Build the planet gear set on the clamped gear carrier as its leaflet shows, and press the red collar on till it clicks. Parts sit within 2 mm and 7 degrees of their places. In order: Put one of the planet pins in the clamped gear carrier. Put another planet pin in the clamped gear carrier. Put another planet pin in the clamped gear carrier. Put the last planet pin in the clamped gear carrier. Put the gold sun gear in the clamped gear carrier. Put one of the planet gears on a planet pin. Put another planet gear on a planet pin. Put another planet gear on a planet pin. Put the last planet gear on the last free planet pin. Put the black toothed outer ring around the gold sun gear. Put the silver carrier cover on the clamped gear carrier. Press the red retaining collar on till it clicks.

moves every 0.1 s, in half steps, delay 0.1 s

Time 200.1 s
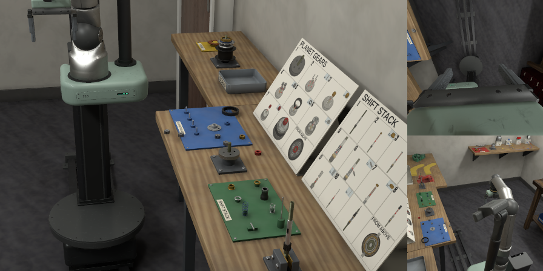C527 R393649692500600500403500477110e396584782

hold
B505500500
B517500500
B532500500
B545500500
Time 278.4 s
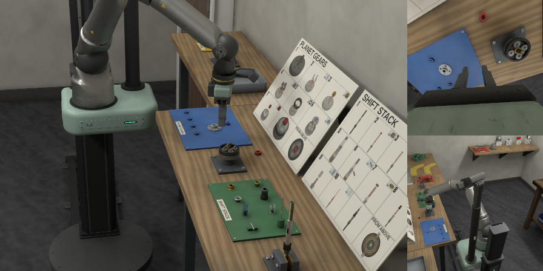C527 R520700663500600500486500401032e445600693

R484524597500538500500
R486530582502528501500
R491534554502518501500
R493532529502510501500
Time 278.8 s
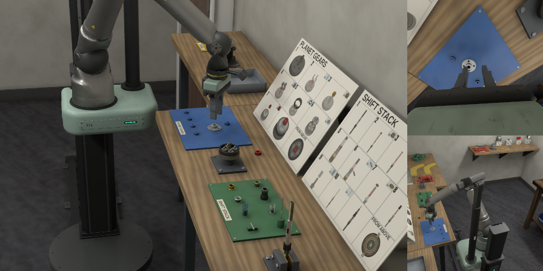C527 R517705684500600500458500409032e445595703

R497520512
hold
hold
R503516499
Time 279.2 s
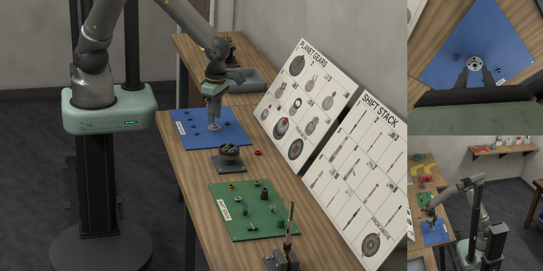C527 R516710688500600500454500411032e446596704

R504532501
R503528499
R501516498
R500508500
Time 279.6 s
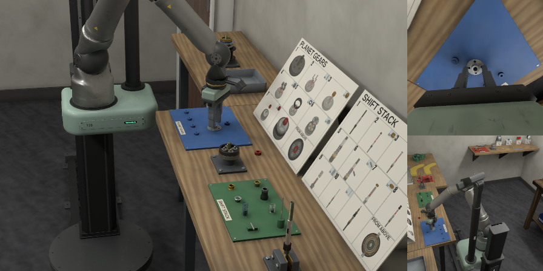C527 R516715688499600500454500411032e449597702

R500504500
R500502500
R500502500498500499468
R500500500
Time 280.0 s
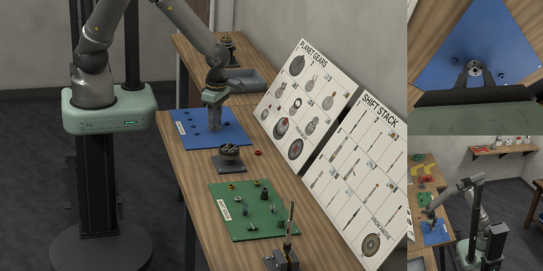C527 R516716688500600500454500411032e450598702

R500498500500500500500
hold
R500500500
hold
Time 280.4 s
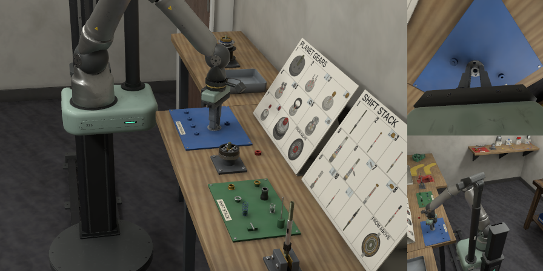C527 R516716688500600500454500411019e449598702

hold
R500486500
R499470497
R502446487500494500500
R505430470500486500500
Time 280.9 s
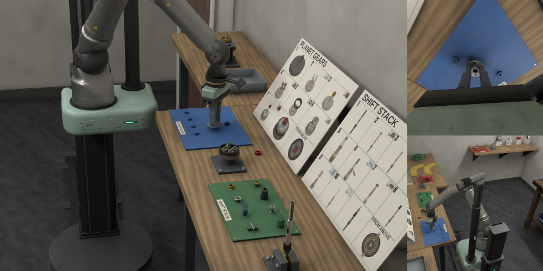C527 R516711688500600500455500411019e448597703

R511436440500474500500
R517452408500462500500
R518470390502456501500
R519482385500454500500
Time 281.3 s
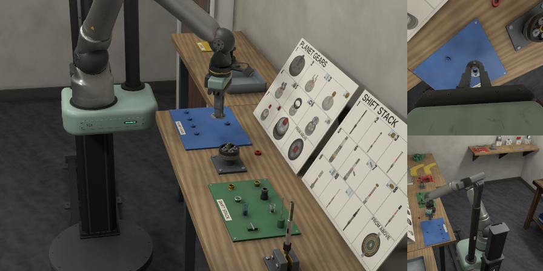C527 R519698672500600500477500403019e444596700

R520488383498454499500
R521490385500454500500
R520492391500462500500
R517496401498470499500
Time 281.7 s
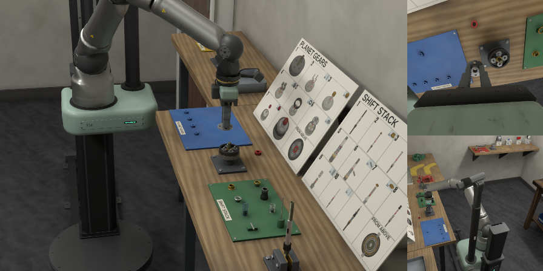C527 R524695646500600501512501401019e447606685

R511506428498482499500
R507516457498492499500
R503514481
hold
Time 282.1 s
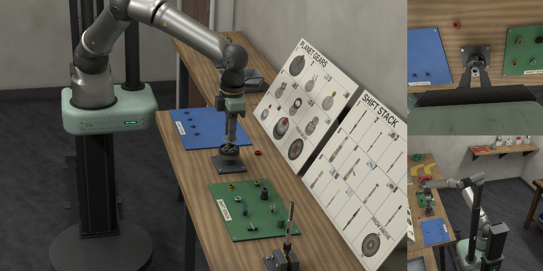C527 R526697632500600501523501403019e450615676

hold
hold
R501502503
R501506503500498500500
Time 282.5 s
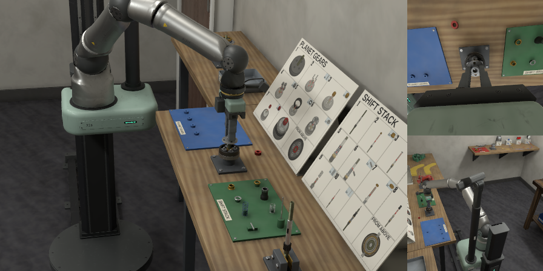C527 R526698632500600500523500403019e450616676

R500510500
R500514500
R500520500
R500524500
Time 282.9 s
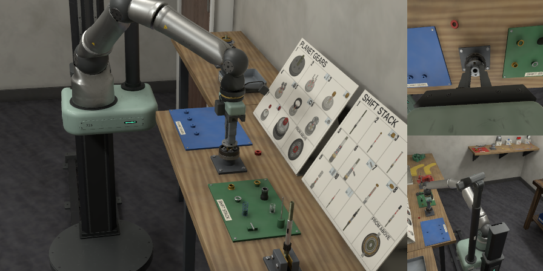C527 R526700632500600500524500403019e451616675

R500520500
R500510500
R500504500
hold
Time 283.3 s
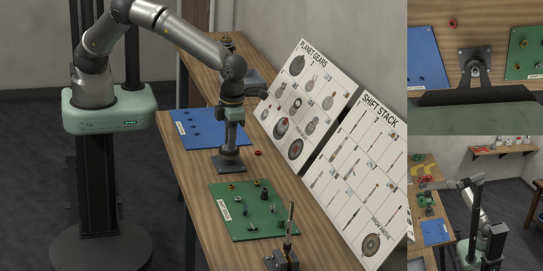C527 R526704632500600500524500403019e451618675

hold
hold
R500500500500500500510
R500500500500500500508
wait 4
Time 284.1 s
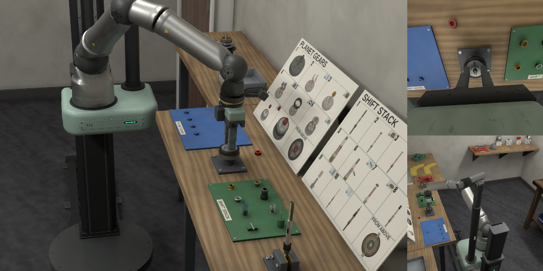C527 R526704632500600500524500403027e451618675

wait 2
R500480500
R503464502
R526470519
R550490540500500500504
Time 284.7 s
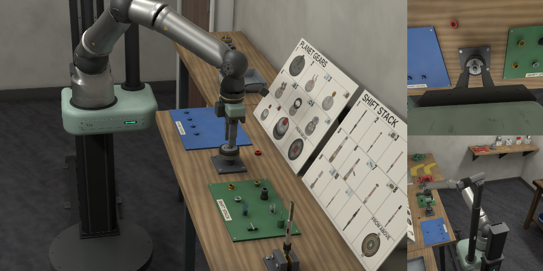C527 R526700632500600500524500403027e451616675

R567516554e542520509
R571536556e550530507
R567548551e552534508
R555548544
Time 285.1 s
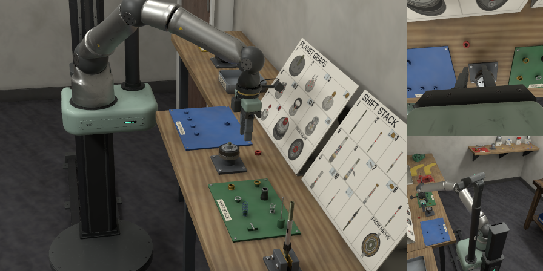C527 R540702643500600500524500403031e460620678

R534544528
R517536514
R507520504500500500500
R502506501
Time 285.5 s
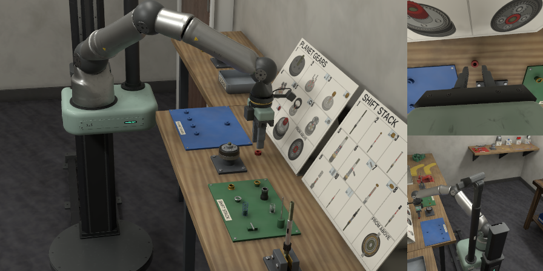C527 R548712649500600500524500403031e467626679

hold
hold
R501512498
R503524499
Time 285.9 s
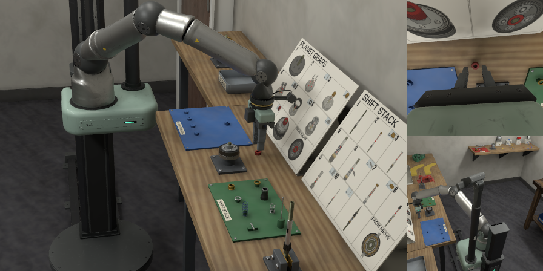C527 R548713650500600500524500403031e467627679

R502524501
R500516500
R500510500
hold
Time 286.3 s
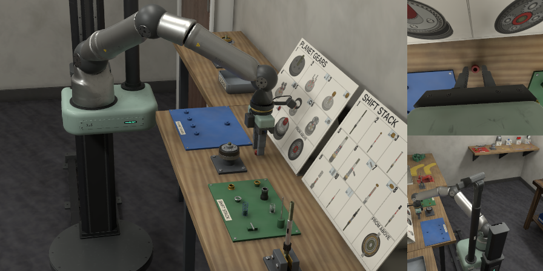C527 R549718650500600500524500403031e468629678

hold
R500500500500500500469
hold
hold
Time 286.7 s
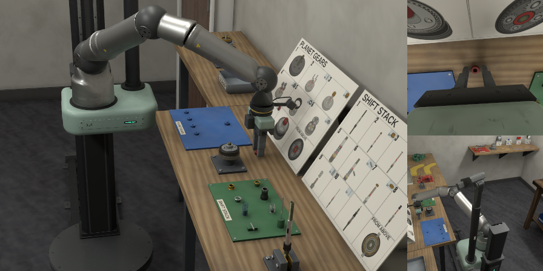C527 R549718650500600500524500403030e469629678

hold
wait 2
R500486500
R498468499
R495438497
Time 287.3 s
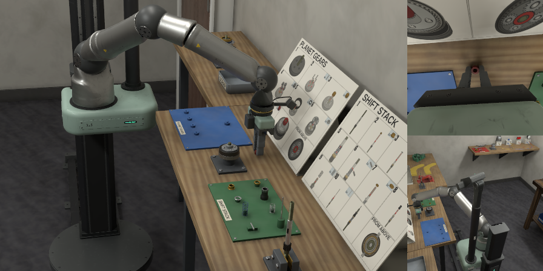C527 R549717650500600500524500403019e468628678

R489418491
R466412472
R438424452
R419456437
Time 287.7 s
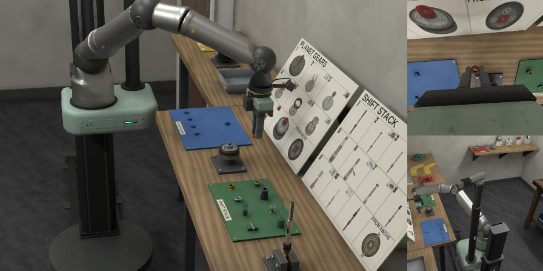C527 R545701647500600500524500403019e463621680

R418490436
R437512451
R461520469
R483516486
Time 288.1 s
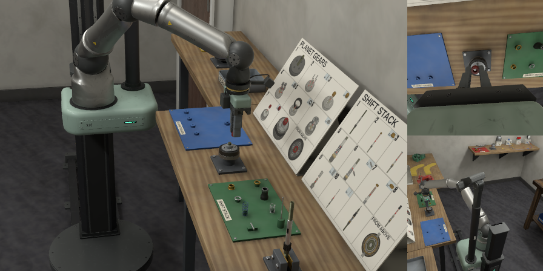C527 R528696634500600500524500403019e452616677

R493506496
R500500500
hold
hold
hold
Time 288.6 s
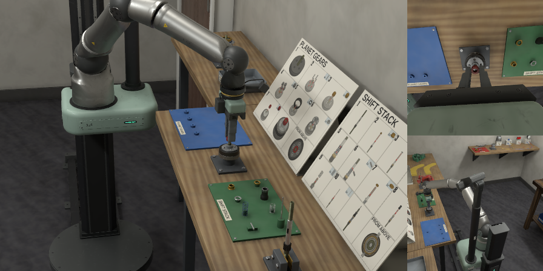C527 R526698632500600500524500403019e451616676

R500504500
R500508500
R500510500
R500512500
R500510500
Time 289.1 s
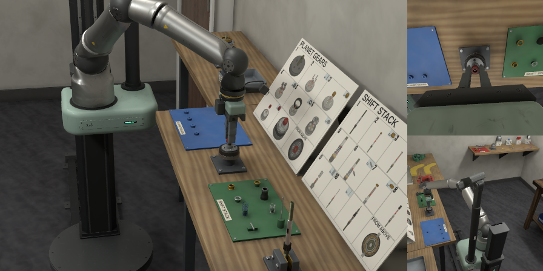C527 R526700632500600500524500403019e451616675

R500506500
hold
hold
hold
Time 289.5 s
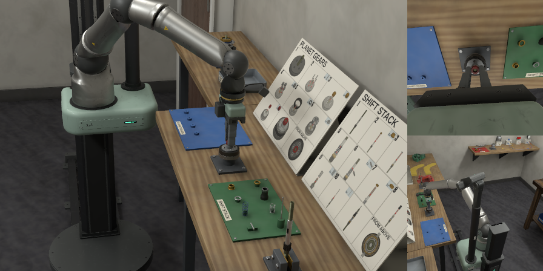C527 R526701632500600500524500403019e451617675

R500504500
R500508500
R500512500
R500516500
R500520500
R500524500
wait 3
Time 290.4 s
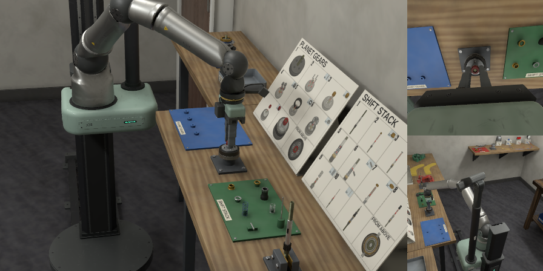C527 R526702632500600500524500403019e451617675

R500516500
R500508500
R500502500
R500496500
R500494500
hold
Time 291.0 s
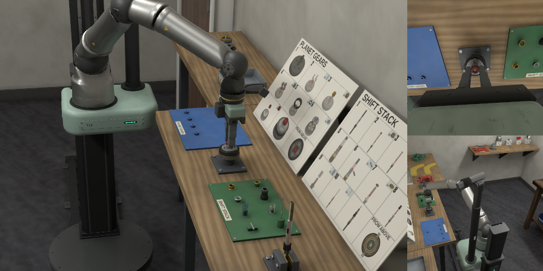C527 R526702632500600500524500403019e451617675

hold
R500494500500500500510
R500494500500500500508
hold
hold
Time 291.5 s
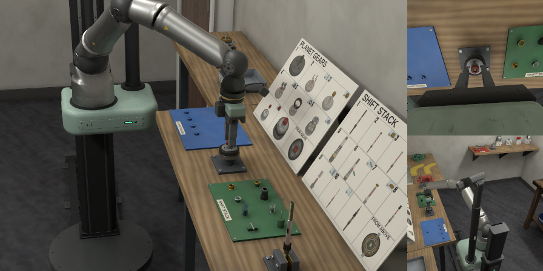C527 R526701632500600500524500403028e451617675

hold
hold
R500480500
R502458501500500500524e493492503
R509440501
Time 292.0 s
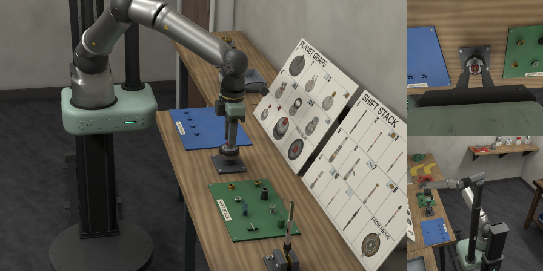C527 R526699632500600500524500403027e451616676

R515438503
R518446505
R514460504
R506480502
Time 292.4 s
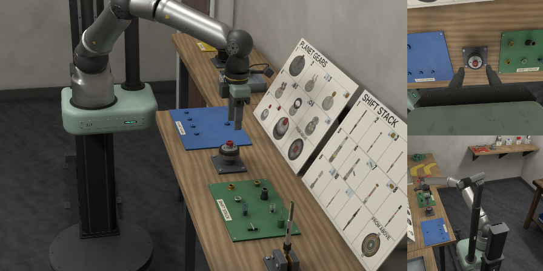C527 R529686632500600500524500403051e451615678

hold
hold
hold
hold
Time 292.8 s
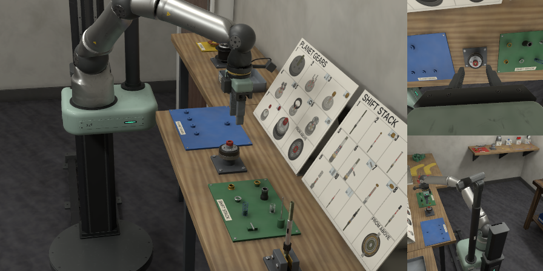C527 R530683633500600500524500403051e452615678

hold
hold
hold
hold
